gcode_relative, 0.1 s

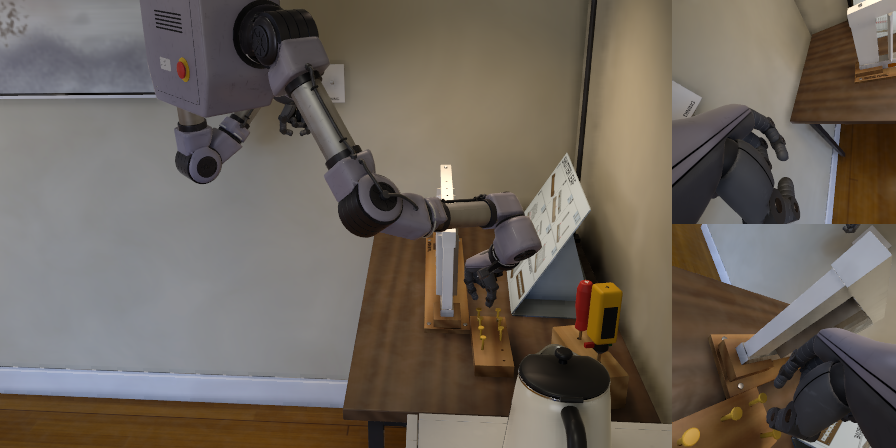R 389 -410 84, 19 7 -98, 12 99 9, 11, tips 15 28 124, 22 65 126, 5 44 74, -11 40 66, -27 37 59. L 370 286 306, -12 5 -99, -99 0 12, 9, tips 15 -29 108, 22 -63 109, 5 -43 74, -11 -40 66, -27 -37 60. Base. Camera -700 -1418 853, 53 76 -37, 81 -59 -3

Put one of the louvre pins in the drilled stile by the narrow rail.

T1 G91 G1 X-0.5 Y1.0 Z-4.0 A0.0 B0.0 C0.0 S11.2
T2 G91 G1 X0.0 Y0.0 Z0.0 A0.0 B0.0 C0.0 S9.1
